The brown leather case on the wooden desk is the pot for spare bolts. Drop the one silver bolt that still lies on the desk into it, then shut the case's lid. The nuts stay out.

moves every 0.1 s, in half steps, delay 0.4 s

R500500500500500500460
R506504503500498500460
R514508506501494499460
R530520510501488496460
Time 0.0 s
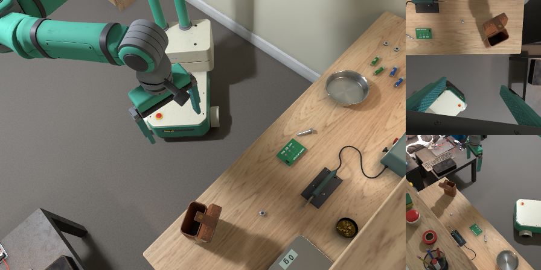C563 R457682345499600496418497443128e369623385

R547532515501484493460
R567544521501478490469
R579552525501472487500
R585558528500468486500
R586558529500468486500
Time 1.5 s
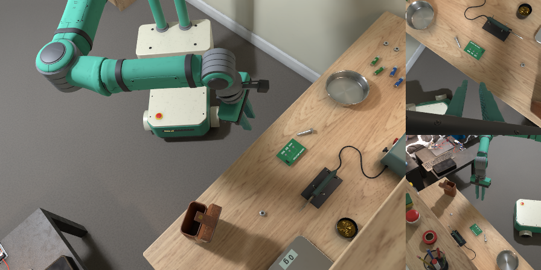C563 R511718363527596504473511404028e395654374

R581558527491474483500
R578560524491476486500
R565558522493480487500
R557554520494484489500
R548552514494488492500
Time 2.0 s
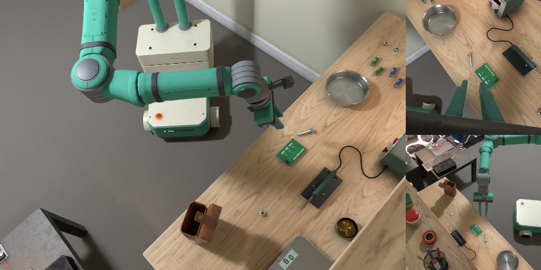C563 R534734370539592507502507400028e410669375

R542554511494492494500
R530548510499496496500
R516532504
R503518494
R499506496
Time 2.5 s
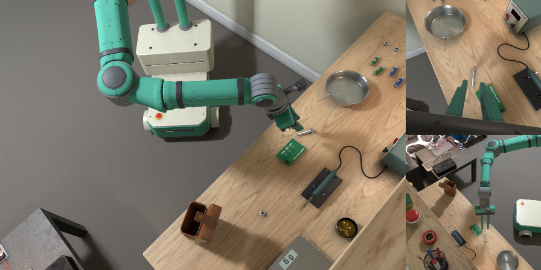C563 R550750375545589509517501401028e421679378

R497500497
R499498499
hold
hold
R503508500500498500500
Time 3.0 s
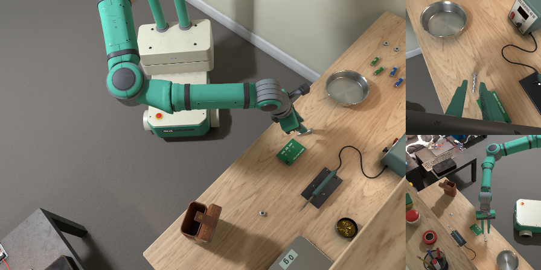C563 R551755375546588509517501402028e423682380

R508516503500496500500
R514528503500494500500
R517536503500492500500
R514536503
R513532501
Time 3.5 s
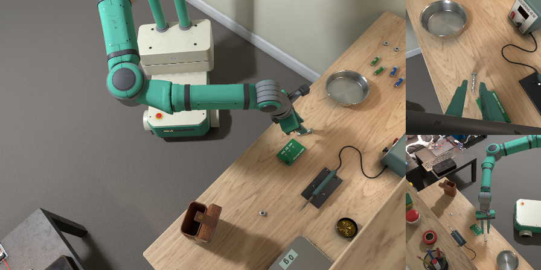C563 R552757375546588509519501402028e423683380

R510526501
R506520500
R501510501
hold
R500500500
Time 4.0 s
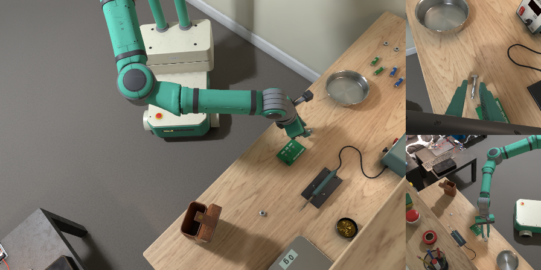C563 R556766376546588511522501403028e429687382

R500500497500500500472
hold
hold
hold
hold
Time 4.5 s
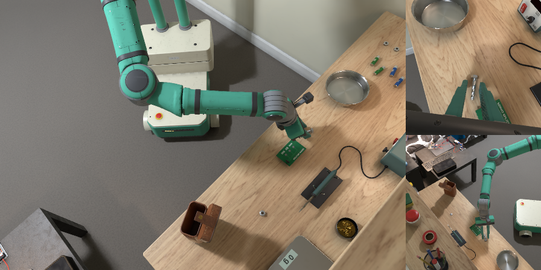C563 R556767376546588511522501403009e429688383

hold
R500488500499502501500
R500474500500506503500
R496454499503514503500
R493438496506522506500
R482432487507528507500
R472436480507532507500
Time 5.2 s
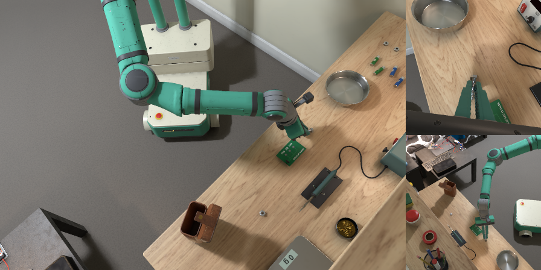C563 R556766376545588510522500402009e429687382

R460446472506534506500
R452460469504534507500
R442472462506534506500
R436480459506534506500e452492495
R433484459506534506500
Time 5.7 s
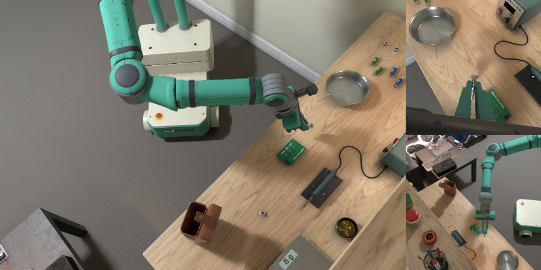C563 R551749372543590503496506400009e423676378

R433486459504534504500
R433484456504534504500
R435484458504534504500
R433484456503534503500
R433484456501534501500
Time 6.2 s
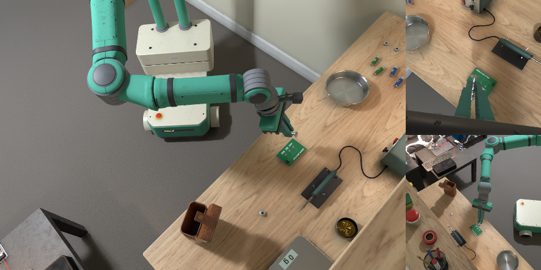C563 R534742362538592494463509408009e409672376

R433484456501534501500
R433484459503534500500
R435484458503536500500
R435484458501536499500
R432484458501534499500
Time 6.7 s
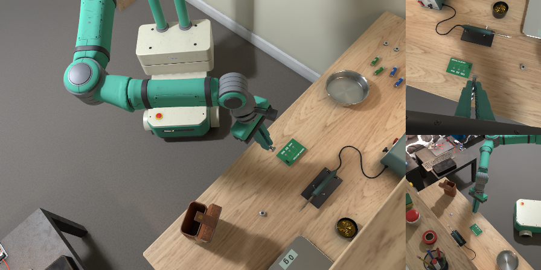C563 R516738350533593485435511425009e395670376

R431484456501534499500
R435486458500534497500
R435484458499534496500
R433482456499534496500
R433484456499536496500
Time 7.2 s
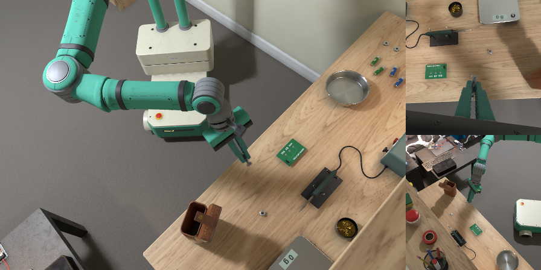C563 R497733338528593477414514451009e382668379

R432484458499536496500
R433484459497534494500
R435484458497534494500
R433484456497534494500
R436484456497534492500
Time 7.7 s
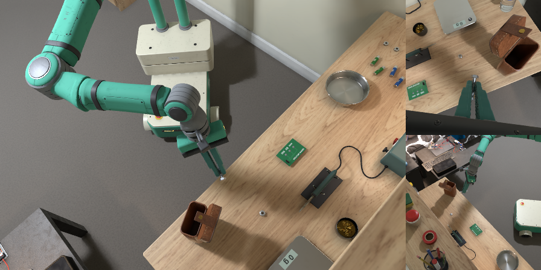C563 R478729326522592468403518483009e370668382

R443488455497532492500
R460498452497528492500
R479506451496524493500
R496512448497522494500
R508518449497518494500
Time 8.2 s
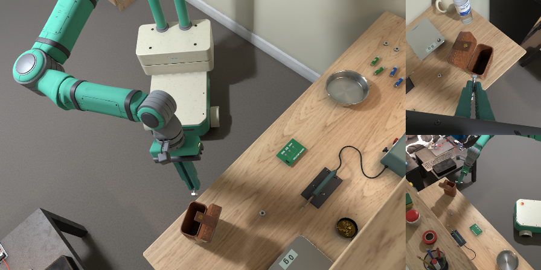C563 R460725314517590459404525514009e361669387

R513518462496512496500
R513512476497506497500
R507506487
hold
hold
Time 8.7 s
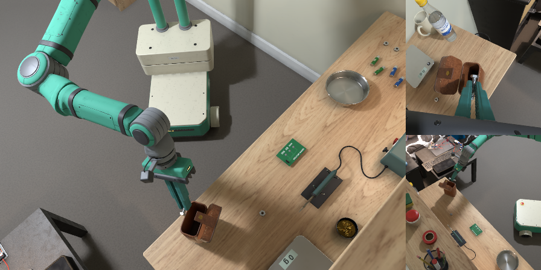C563 R457727302514588455410531532009e365671385

hold
R500498500500502500500
R501504499
R506512494
R507516493
R507516490
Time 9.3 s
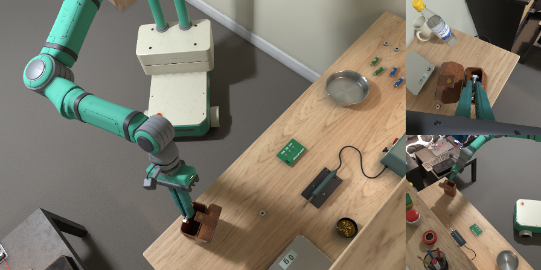C563 R458729298514587453412532534009e368673384

R504512493499500501513
hold
R501500499
R503500500
hold
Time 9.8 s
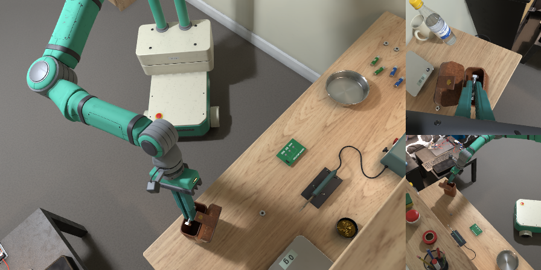C563 R460733296513588453412532535009e370674384

hold
hold
hold
R497500500
R496500499
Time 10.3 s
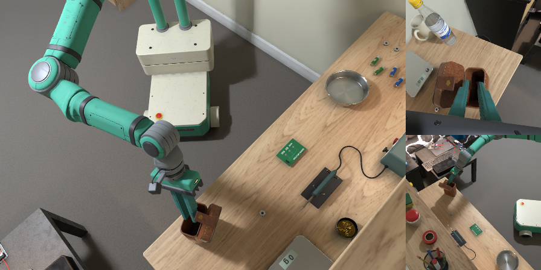C563 R460733296513587453412532535022e370674384

hold
hold
hold
R499494501500496500494
R500488503500492503500
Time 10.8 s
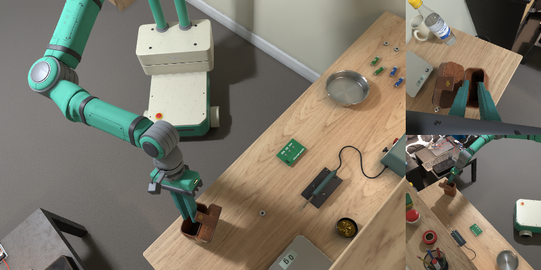C563 R460733296513587453412532535022e370674384

R500476503499486507500
R499466504496480510500
R497458506496476513500
R497452506496472516500
R499450507494468517500
R503450508494468517500
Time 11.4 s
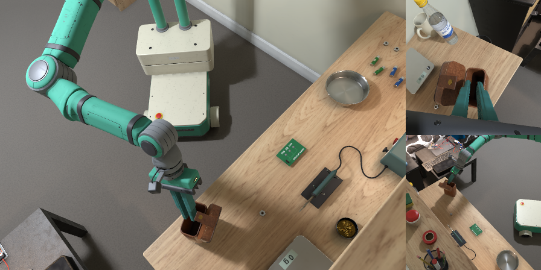C563 R460729297513587453408529527016e369670383

R507458501496470516500
R514468494496470516500
R523480486494470517500
R534490480494468517500
R542498477494468517500
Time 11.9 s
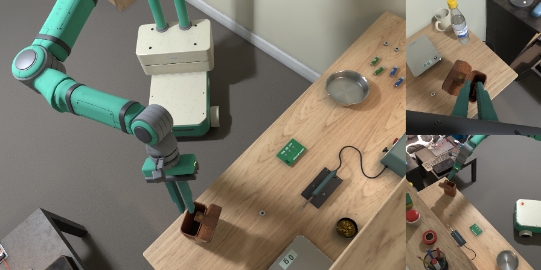C563 R460716299513587452401514498016e368659382

R545502474494470517500
R549502476494470517500
R549504476494468517500
R547510476494468517500
R542516477496470516500
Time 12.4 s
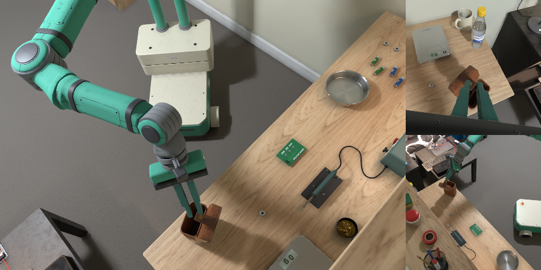C563 R468712294513587452405497469016e378653378

R538534481496472516500
R532552484494472514500
R527568487494472514500
R520580491494474514500
R517578494493476513500
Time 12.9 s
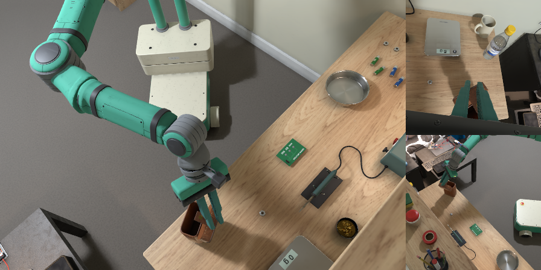C563 R481716287513587453420481443016e392652375

R513570496496480510500
R510550496497486508500
R507530499499490504500
R501512499
hold
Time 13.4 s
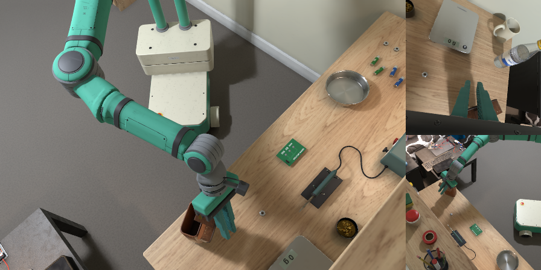C563 R487736284513587452440468426016e400661374

R500500500
hold
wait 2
R501500501
R503500500
hold
